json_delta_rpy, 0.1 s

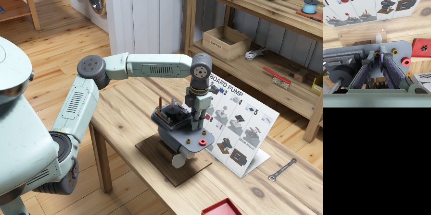R 753 -29 224, 0 0 -100, -14 -99 0, 11. Base. Camera 112 -639 1008, 48 61 -63, 79 -61 0

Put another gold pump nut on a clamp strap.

{"arm": {"position": {"x": -0.8, "y": 0.6, "z": 9.8}, "rotation": {"roll": 0.0, "pitch": 0.0, "yaw": 1.5}, "grip": 0.00}}
